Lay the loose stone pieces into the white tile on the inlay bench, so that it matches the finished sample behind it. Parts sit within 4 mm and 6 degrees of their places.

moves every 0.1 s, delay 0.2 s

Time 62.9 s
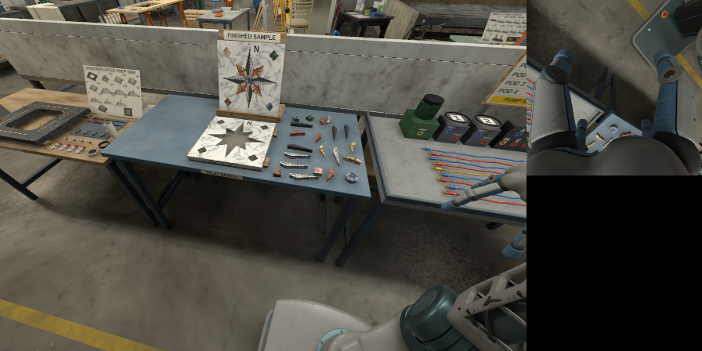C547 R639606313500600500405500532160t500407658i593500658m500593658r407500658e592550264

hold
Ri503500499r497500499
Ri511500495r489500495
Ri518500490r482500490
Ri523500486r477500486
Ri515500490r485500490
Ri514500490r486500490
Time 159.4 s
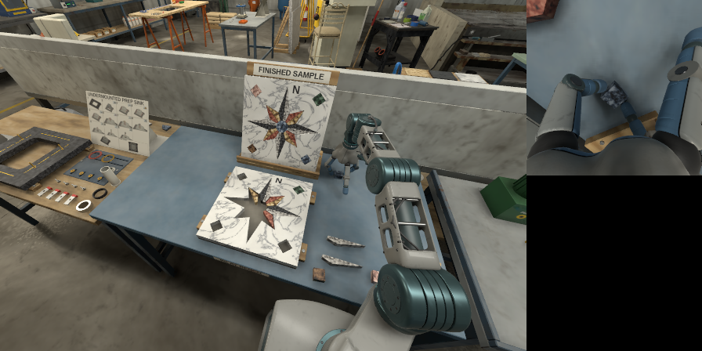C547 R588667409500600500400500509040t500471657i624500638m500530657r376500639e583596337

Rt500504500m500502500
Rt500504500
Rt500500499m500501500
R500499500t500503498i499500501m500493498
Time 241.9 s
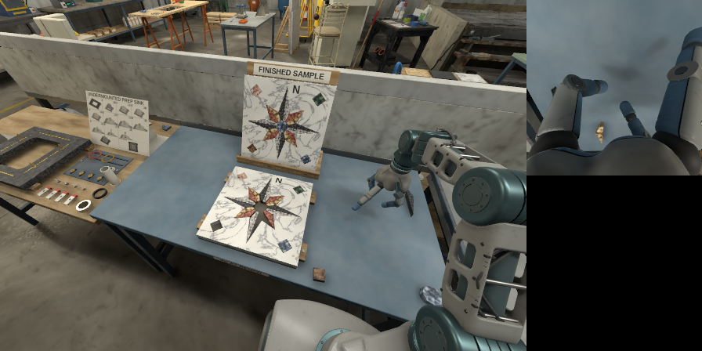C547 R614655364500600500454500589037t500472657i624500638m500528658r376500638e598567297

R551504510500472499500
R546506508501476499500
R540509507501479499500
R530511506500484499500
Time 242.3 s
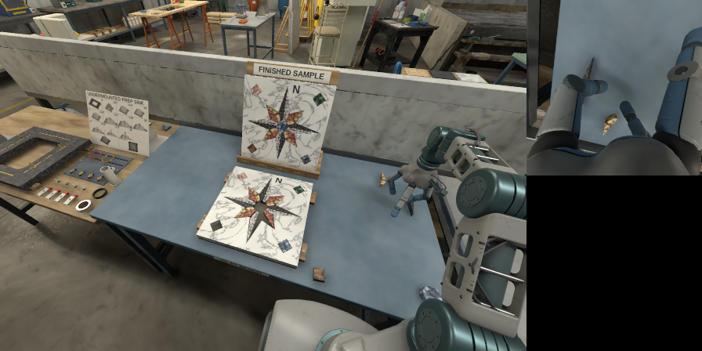C547 R637656367500600499421500561037t500472657i624500638m500528658r376500638e609575303

R520513505500489499500
R510512503501494499500
R504508501
R501504500500499500500
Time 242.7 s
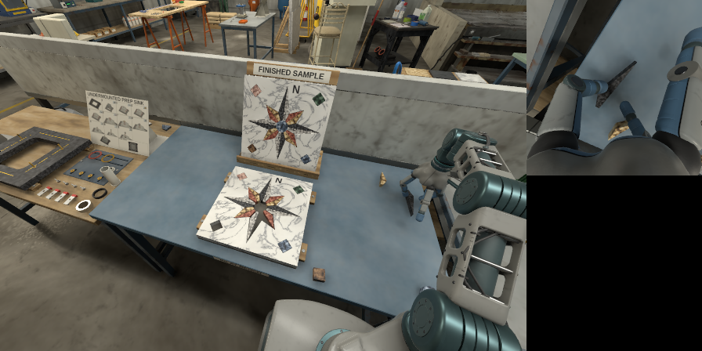C547 R651661369500600499408500539037t500472657i624500638m500528658r376500638e615583308

hold
hold
hold
R500506500t500504501m500495500
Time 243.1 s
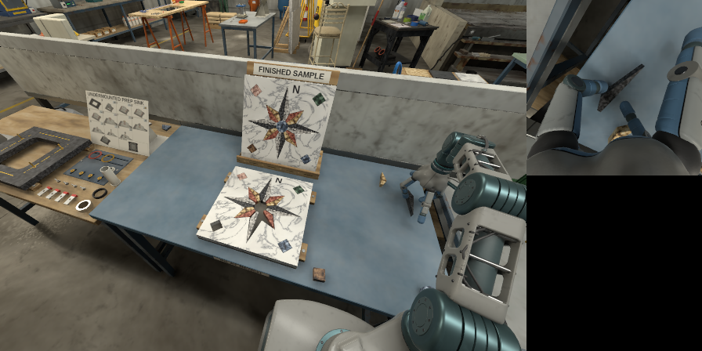C547 R652663370500600500407500537037t500472657i624500638m500528658r376500638e616585309

R500511500
R500511500t500504500m500495500
R500507500t500506500m500495500
R500504500t500506500m500495500
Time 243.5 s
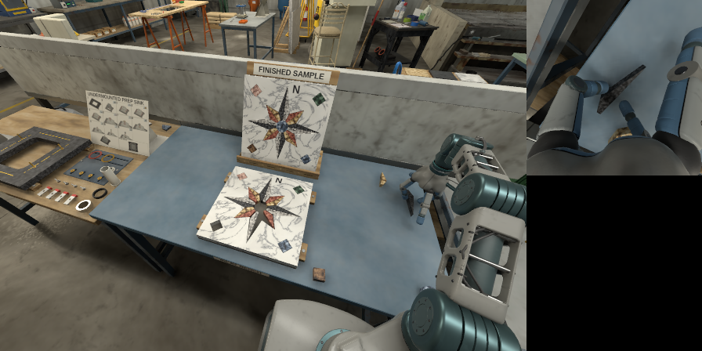C547 R652665370500600500407500537033t500474658i624500638m500526658r376500638e616585309

Rt500505500m500495500
Rt500506500m500495500
Rt500506500m500495500
Rt500506500m500495500
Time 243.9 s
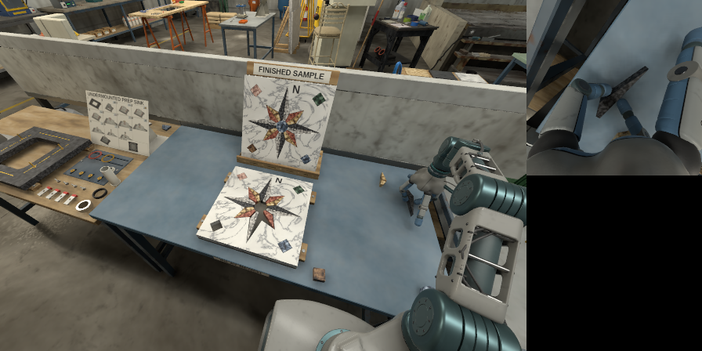C547 R652667370500600500407500537019t500481658i624500638m500519658r376500638e617586309

Rt500502498m500496498
R500499500t500505496i498500502m500490494r502500502
R500498500t500509494i494500505m500484491r506500505
R500493500i493500506m500484491r507500506e500500498
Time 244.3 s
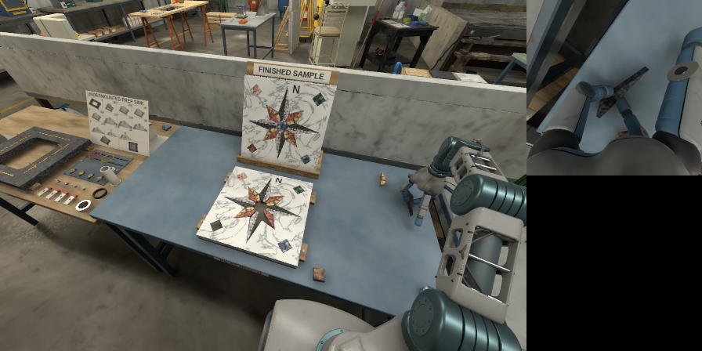C547 R652667370500600500407500537013t500485659i624500638m500517659r376500638e617586309

R500488500t500510495i493500506m500485492r507500506e500499497
R498480500i493500505r507500505
R493473499i493500505r507500505
R477474496500501500500i493500505r507500505
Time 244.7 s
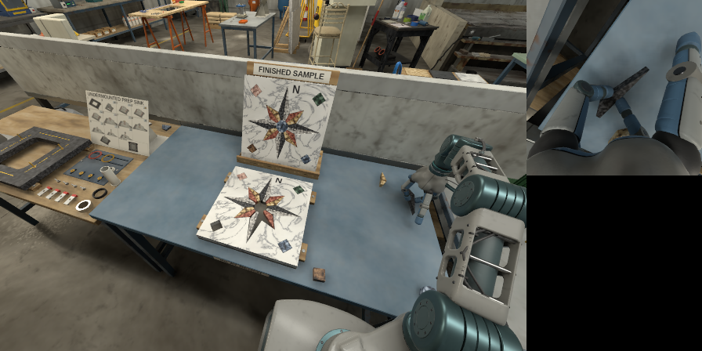C547 R652665370500600500407500537012t500485657i619500643m500516657r382500643e616586308

R461480493i493500505r507500505
R451488491i493500505r507500505
R446495491
R445498491i498500501r501500500
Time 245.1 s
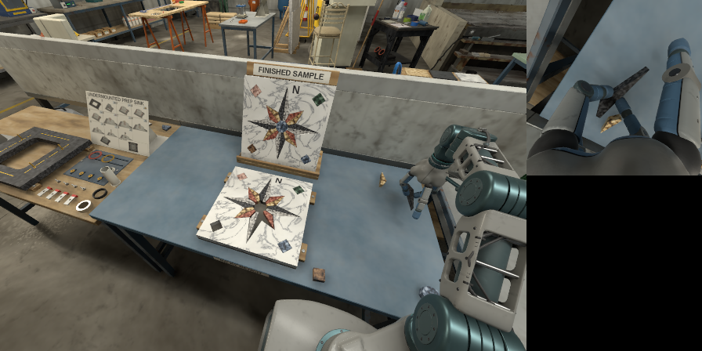C547 R643655368500600500408500538012t500485657i610500650m500516657r391500650e611578304

R446499490500501500500i502500498r497500498e478488486
R446500490
R446500490i499500501r502500501
R446499491499500501500i494500503r502500501
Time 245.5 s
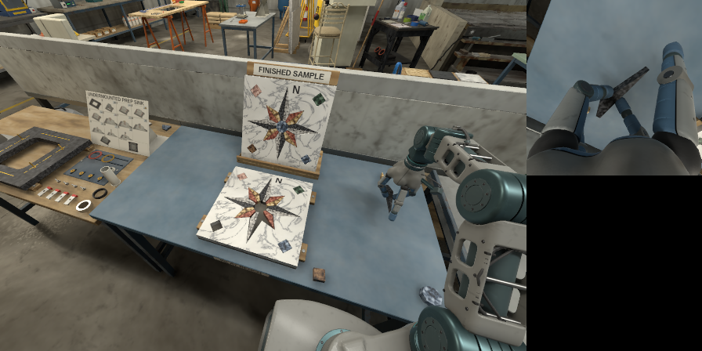C547 R622653365501600500408501538011t500485657i605500653m500516657r395500653e600569297

R446499491
R445500490500501501500i499500500r502500501
R445500491i498500501r503500501
R446499491i496500502r503500502
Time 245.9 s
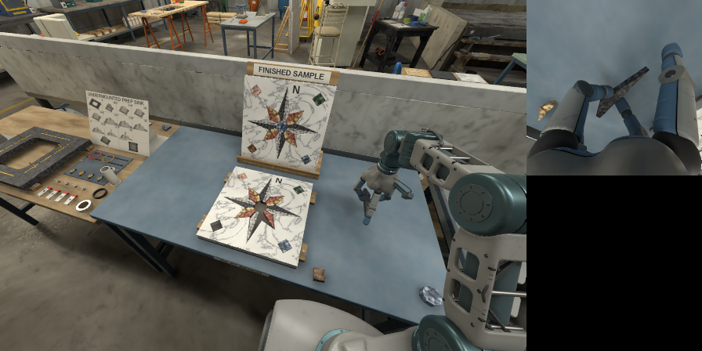C547 R599653361501600500408501539011t500485657i603500653m500516657r395500652e591564293

R446499491i496500502r503500502
R446500490r504500502
R446500490499501501500i498500501r501500500e481501500
R446500491e481504501
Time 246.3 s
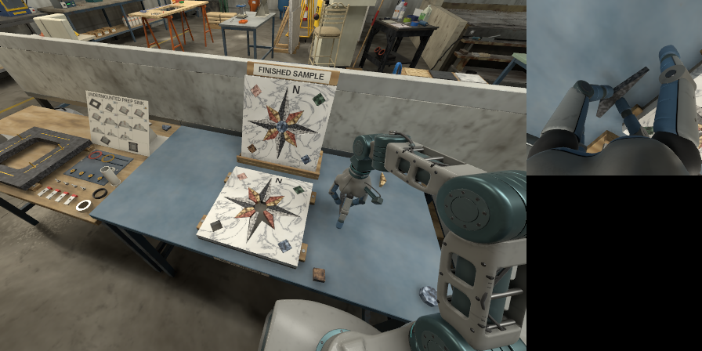C547 R572653357501600501408500540011t500485657i599500655m500516657r397500654e582561291

R446500491r501500500e480501503
R446500491500500500500r503500501e479500503
R446499491500501500500
R446499490
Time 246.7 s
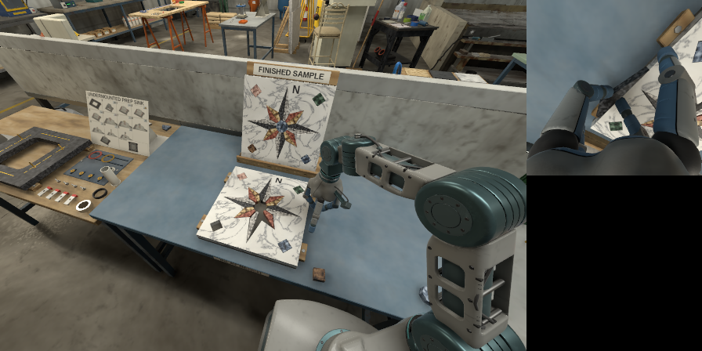C547 R551653354500600500409500541011t500485657i598500656m500516657r399500654e573561291

R446500491
R446501491
R448501491
R453502491500501501500
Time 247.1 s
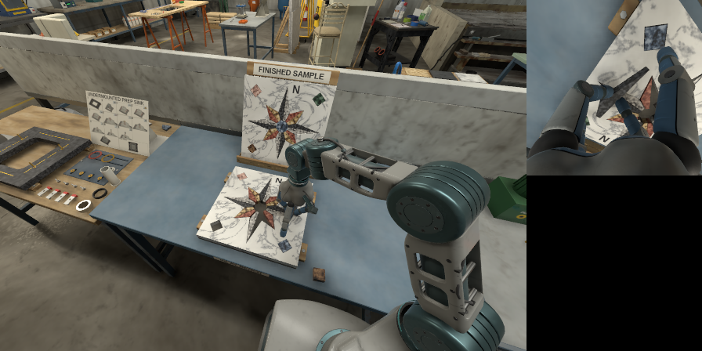C547 R524653350501600500409501542011t500485657i597500656m500516657r402500656e562562294

R459504493
R468506495
R476507496e485508505
R486506497e491508502
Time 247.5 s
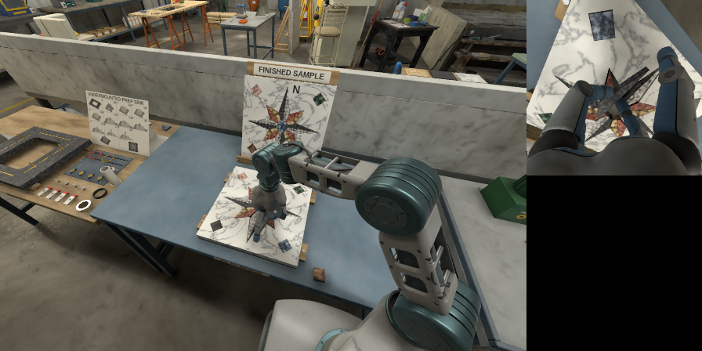C547 R503654346500600500410500543011t500485657i597500656m500516657r402500656e551565299

R494505499
R498504500
hold
hold
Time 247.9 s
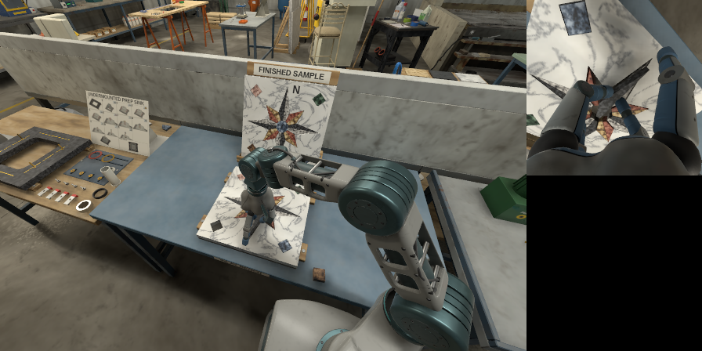C547 R496657345500600500410500543011t500485657i597500656m500516657r402500656e547568300

hold
R501501500
R500502501501499501500
R500504501
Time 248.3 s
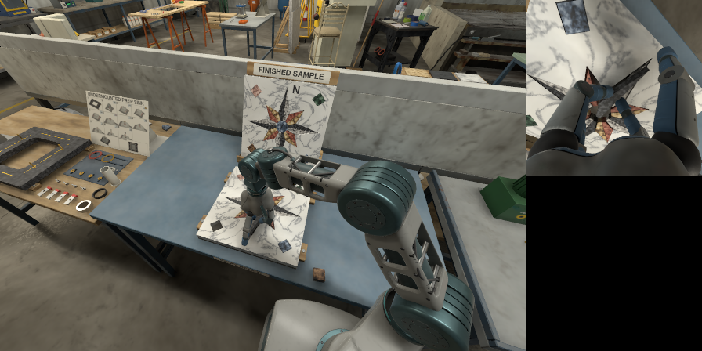C547 R496658345500600500410500543011t500485657i597500656m500516657r402500656e547568300

R500506500
R499506497
R498503495
R497501494
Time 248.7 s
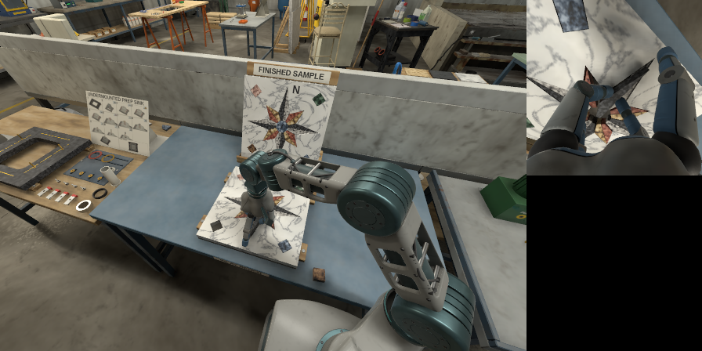C547 R496660345499600501409499542011t500485657i597500656m500516657r402500656e547569300

R496501494
R497501496
hold
hold
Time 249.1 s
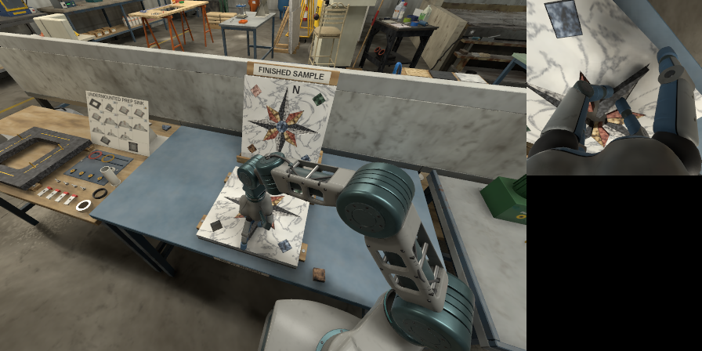C547 R494661343499600501409499542011t500485657i597500656m500516657r402500656e546568299

Rt500507497m500488494
R500499500t500502499m500496498
Rt500499500m500501500
R500498500t500497500m500503500
R500495500t500495500m500505500
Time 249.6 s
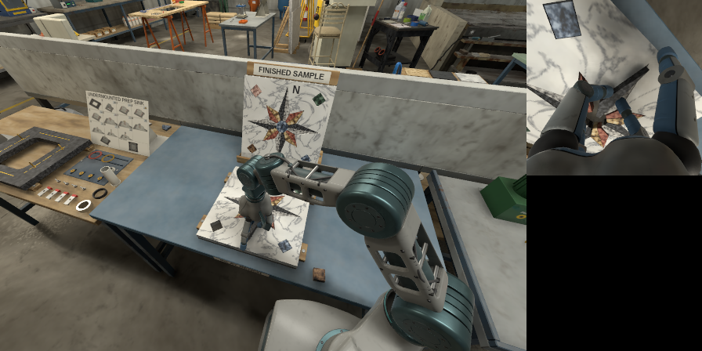C547 R494661343499600501409499542012t500485657i597500656m500516657r402500656e546568299

R500492500t500493500i513500493m500507500r488500493
R500492500i516500490m500505500r482500489
R500494500i515500491m500503500
R500496500i514500490r488500492
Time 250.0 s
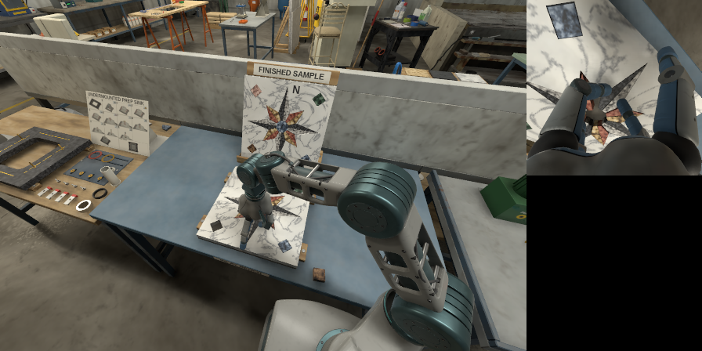C547 R494659343499600501409499542022t500479657i599500655m500521657r400500655e546568299

Ri512500491r492500494
Ri509500492r493500495
Rr494500495
R501500500t500495500m500505500r495500496
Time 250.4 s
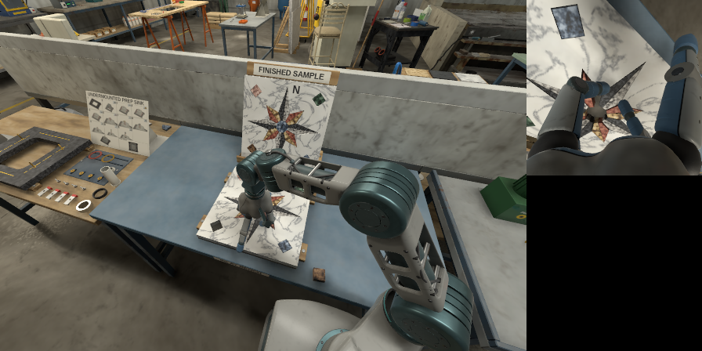C547 R494657343499600501409499542028t500476657i618500643m500524657r383500644e547567299

R504498501
R508496503i501500499
R517496507
R527496511500499500500
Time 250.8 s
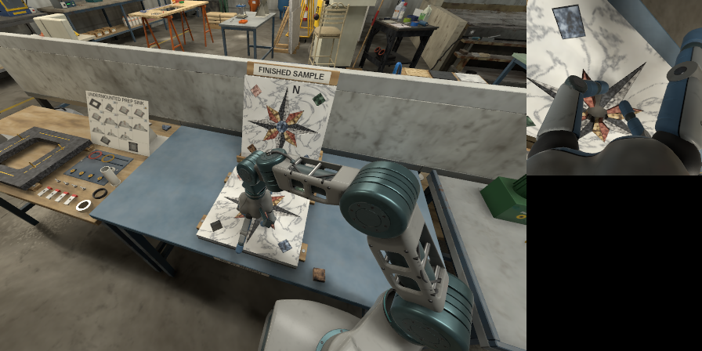C547 R495657343499600501409499542035t500473657i623500639m500527657r376500638e547567298

R538497516
R545499519501498500500
R549500520
R551499521500498499500
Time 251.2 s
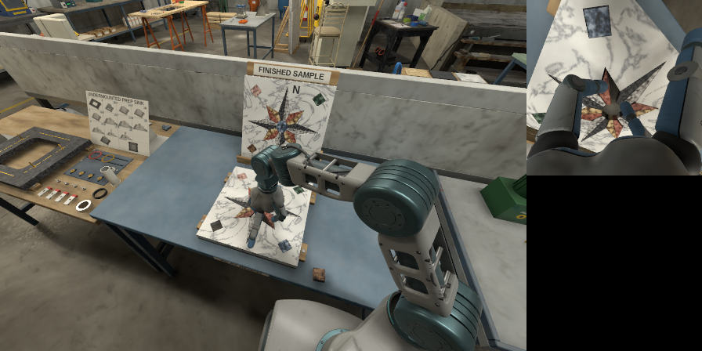C547 R506655348499600501409498541038t500471657i624500638m500528657r376500638e553565298

R551500522
R550500522501499499500e521502500
R550500521501499499500e520505501
R551499520501498499500
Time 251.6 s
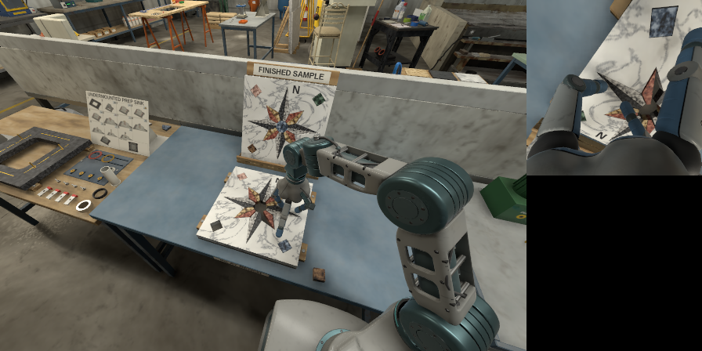C547 R528655356499600501408499539038t500471657i624500638m500528657r376500638e563564298

R551500521
R551500522500499500500
R550500522500498500500
R550500522501498499500
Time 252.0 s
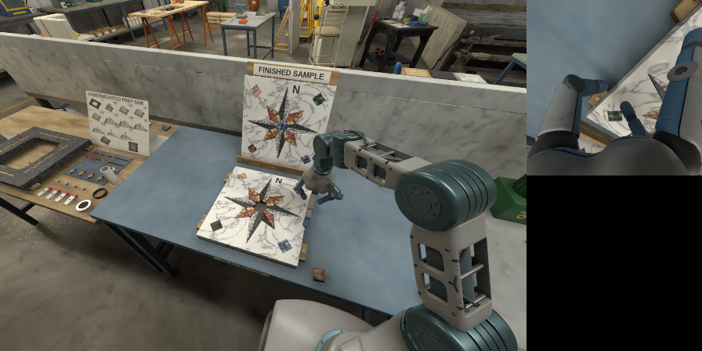C547 R550655365500600502407499536038t500471657i624500638m500528657r376500638e572565299

R550500521
R551500521501499499500
R551500521
R550501521501498499500
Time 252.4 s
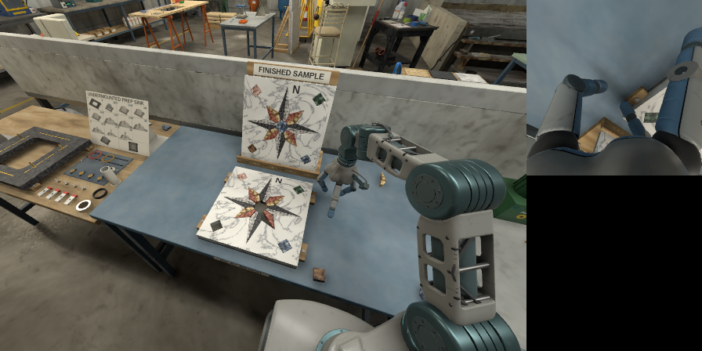C547 R573655374500600502406499534038t500471657i624500638m500528657r376500638e581568304

R550500521e519515516
R551500522501499499500e520519517
R551500522501499499500
R550501521501498499500
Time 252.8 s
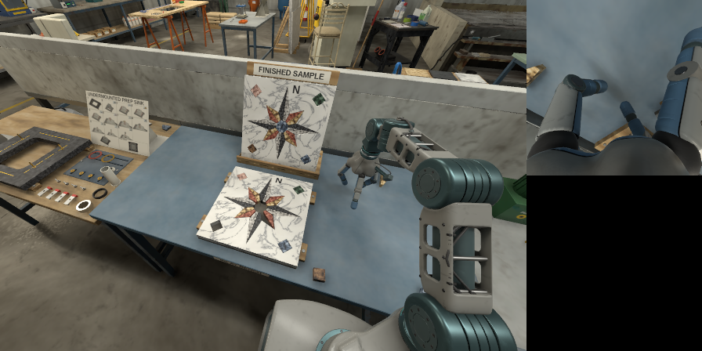C547 R595655383500600503405499531038t500471657i624500638m500528657r376500638e590573311

R549502521
R549503521501499499500
R544506519501499499500
R536509517501499499500
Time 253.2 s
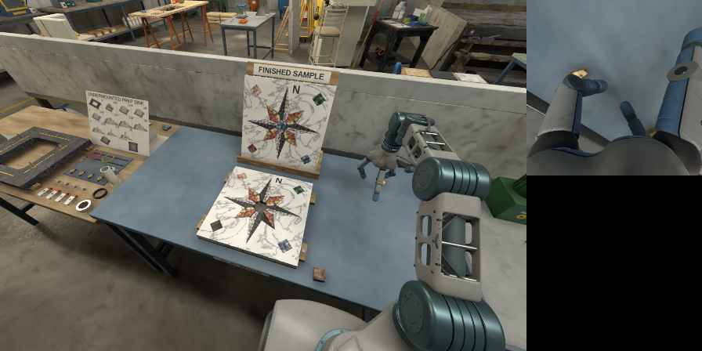C547 R617656392501600504404499529038t500471657i624500638m500528657r376500638e599582320

R527512512501499499500
R519513509
R511511505
R504508503
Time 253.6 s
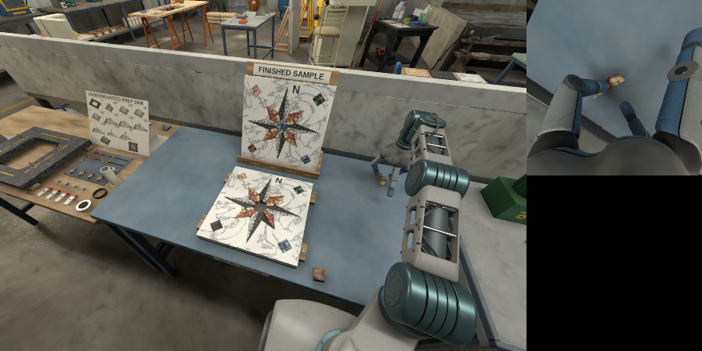C547 R634659398501600504404500527038t500471657i624500638m500528657r376500638e604594329

R501504501
hold
hold
hold
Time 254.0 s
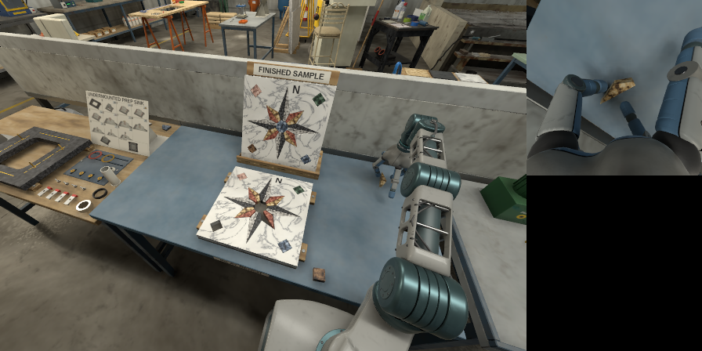C547 R637663400501600505404500527038t500471657i624500638m500528657r376500638e605598332

R501506500500499500500t500505500m500495500
R502511500
R501511500t500505500m500495500
R500507500t500505500m500495500
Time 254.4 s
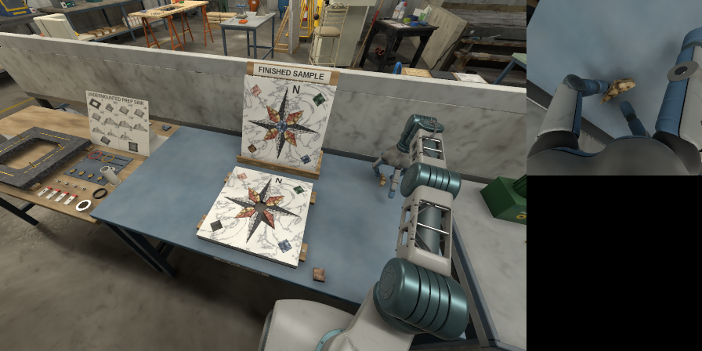C547 R637664400501600505404500527036t500472657i624500638m500528657r376500638e605599332

R500503500t500505500m500495500
Rt500505500m500495500
Rt500505500m500495500
R500500500t500505500m500495500
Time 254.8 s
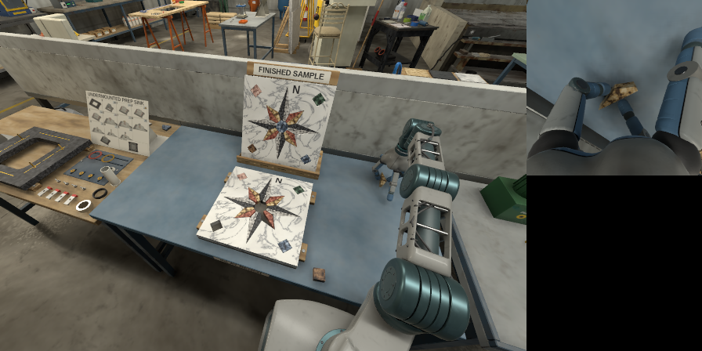C547 R637667400501600505404500526023t500479657i624500638m500521658r376500638e605600332

Rt500505500m500495500
Rt500502499m500496498
R500499500t500505497i498500502m500491495r503500503
R500498500t500508495i494500505m500486492r507500506
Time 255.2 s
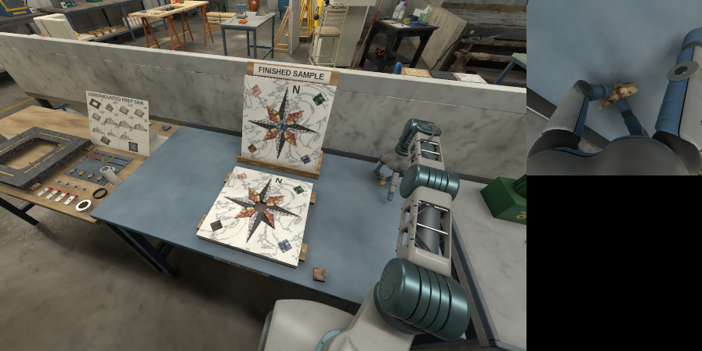C547 R637667400501600505404500526016t500483658i624500638m500518658r376500638e605600332

R500494500t500509495i493500506m500486492r507500506
R499489500t500510495i493500506m500485492r507500506
R498481499i493500505r507500505
R494474498500503500500i493500505r507500505e498490496
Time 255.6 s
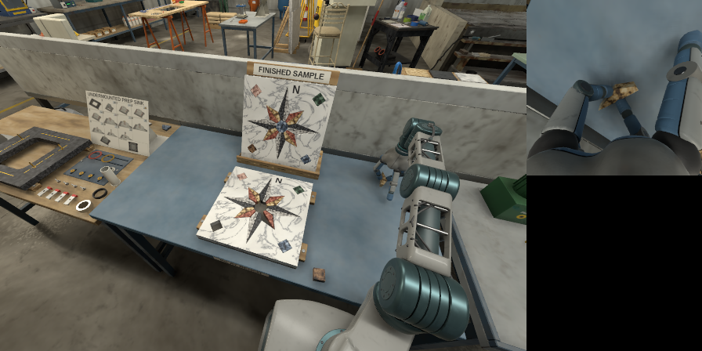C547 R637666400501600505404500526013t500484657i619500642m500517657r381500642e605599332

R480474492500510501500i493500505m500484492r507500505e495476486
R465479485500516501500i493500505r507500505
R455486480500521501500i493500505r507500505
R451493479499523502500i495500503r504500503
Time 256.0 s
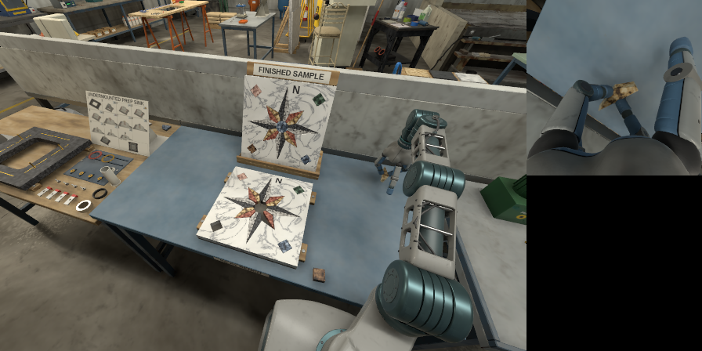C547 R635658399502600505405500530013t500484657i612500648m500517657r388500648e604593329

R450499479499524502500i499500500r501500500
R449500479499524502500i502500499r497500498
R449499479499524502500i499500501
R450500479499524502500
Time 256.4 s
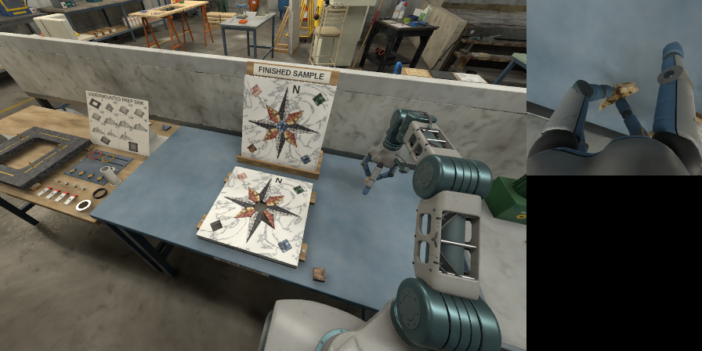C547 R613653390502600504422499562013t500484657i605500653m500517657r394500652e596578318

R450500479499524502500i501500500e483488482
R449499479499524501500i504500497r499500499
R450499479499524501500
R450500480500524502500
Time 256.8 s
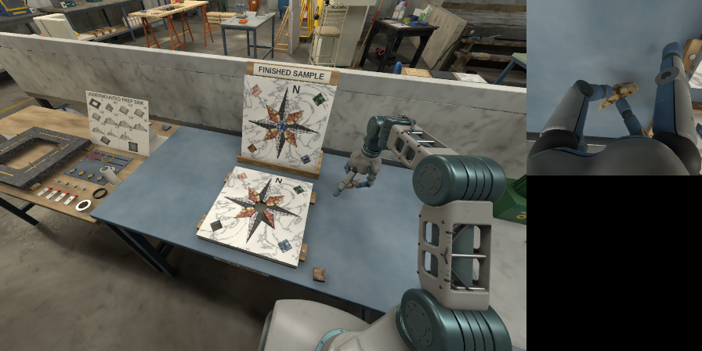C547 R590653381501600503449498586013t500484657i605500653m500517657r392500651e587570309

R450500479499524502500
R451499479499524501500
R450500480499524501500
R449500479499524501500
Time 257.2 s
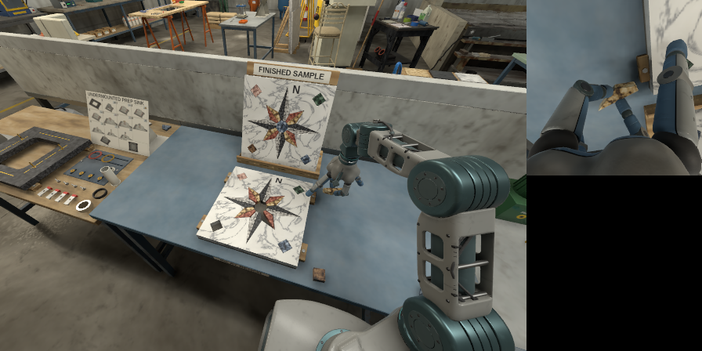C547 R568653373501600503484497599013t500484657i609500650m500517657r391500650e578565303

R450500479499524501500
R450500479499524501500
R450500479499525501500
R451500479500525501500e481502495
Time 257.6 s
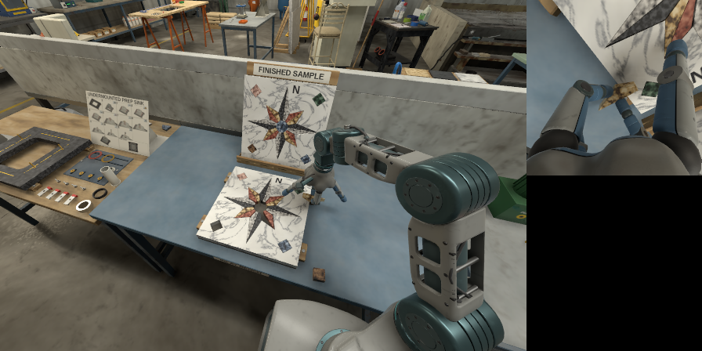C547 R546653364501600502520498598013t500484657i609500650m500517657r391500650e570562300

R451500480500524501500
R453501480499523501500
R457503482499520501500
R463504484499518501500
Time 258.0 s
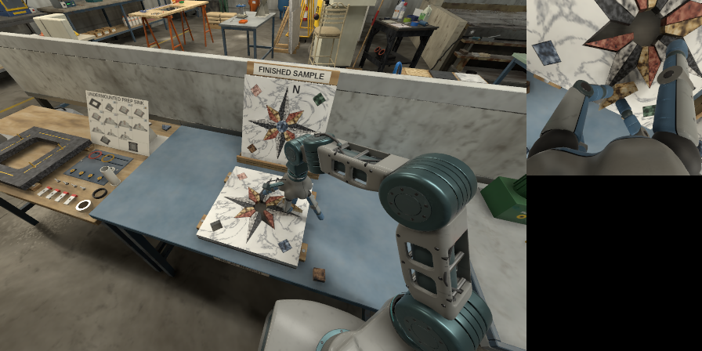C547 R524653355501600501554498584013t500484657i609500650m500517657r391500650e561562298

R471505488500514501500
R478508491500510501500
R487508495500506500500
R494506498500503500500
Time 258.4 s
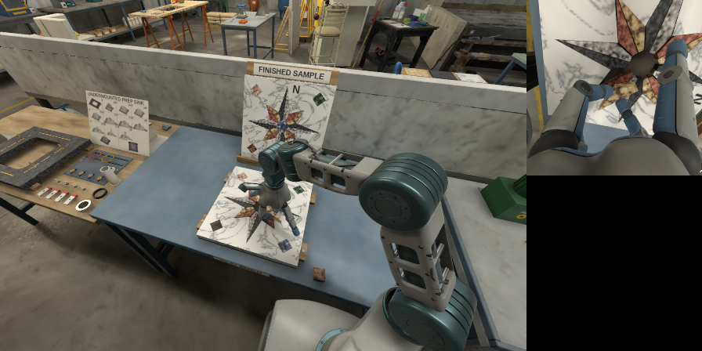C547 R508655348500600500575500566013t500484657i609500650m500517657r391500650e553563299

R498503499
hold
hold
hold
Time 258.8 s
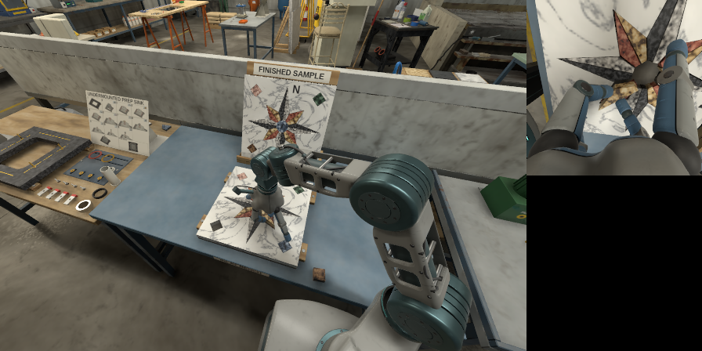C547 R504658347500600500579500562013t500484657i609500650m500517657r391500650e551564300

R500500501
R499501501
R499503500501500499500
R500503500
R500503499
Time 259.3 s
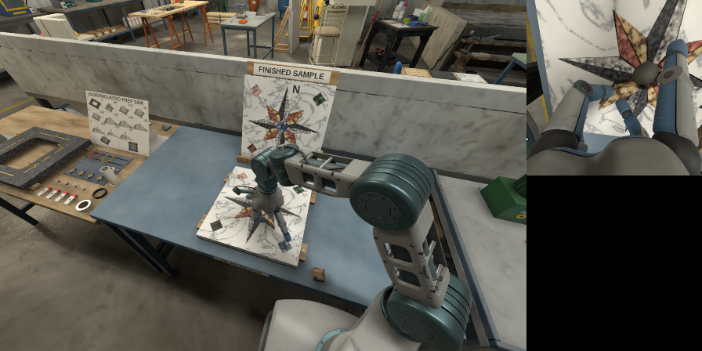C547 R504658347500600500579500562013t500484657i609500650m500517657r391500650e551564300

R500503500
R500503500
R500502500
R500502500
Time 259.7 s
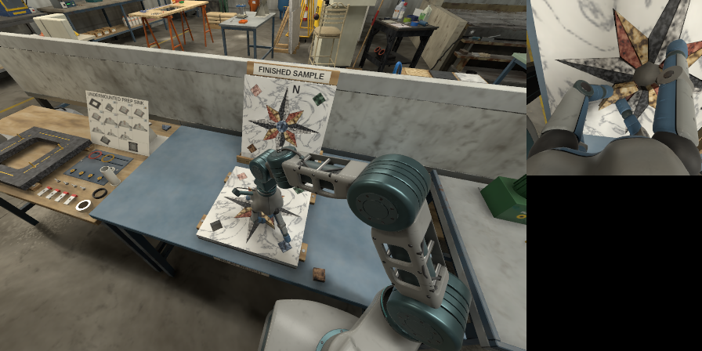C547 R504659347501600501579499562013t500484657i609500650m500517657r391500650e550565300

R500502500
hold
R501501499
hold
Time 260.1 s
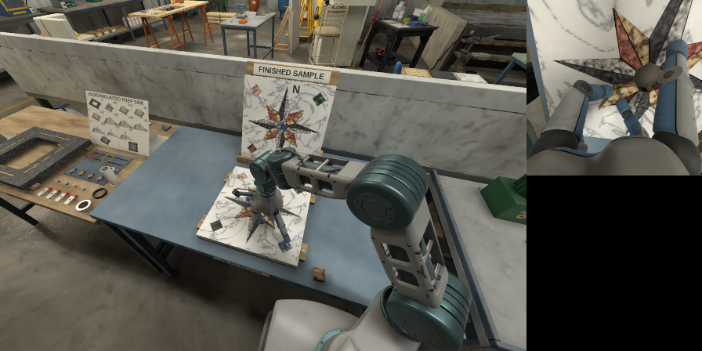C547 R504661347501600501579499562013t500484657i609500650m500517657r391500650e550565300

hold
hold
Rt500505498m500492496
R500499500t500499500m500499500
R500498500t500498500m500502500
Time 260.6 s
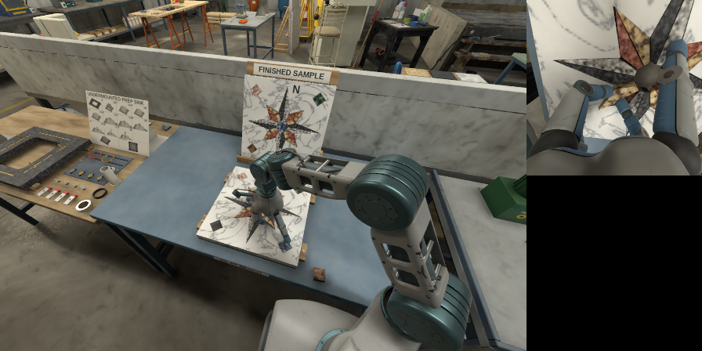C547 R504661347501600501579499562013t500484657i609500650m500517657r391500650e550565300

R500498500t500496500m500504500
R500495500t500493499i504500497m500507499r496500497
R500492500t500494500i507500495m500506500r493500495
R500492500i510500492
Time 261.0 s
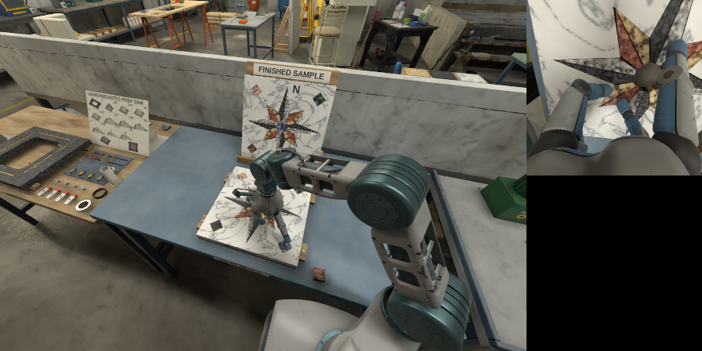C547 R504660347501600501579499562019t500481657i609500650m500519658r391500650e550565300

R500495500i509500492r494500495
R500497500i508500493r494500495
Rr494500495
Ri503500497r494500495
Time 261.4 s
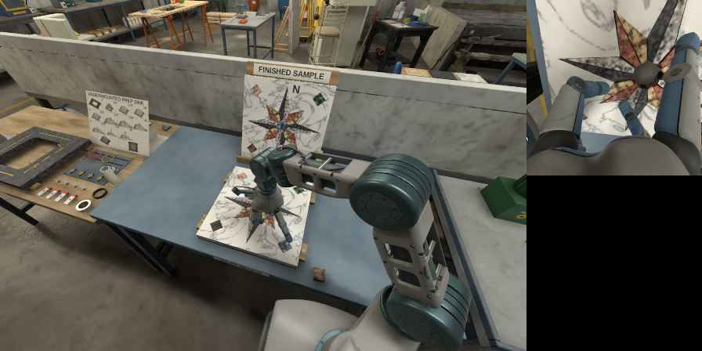C547 R504657347501600501579499562029t500476657i619500642m500524657r384500645e550564299

Ri502500498r495500495
R501500500t500494500m500506500
R503498499500499500500t500482500m500518500
R507496496500498500500t500481500m500519500
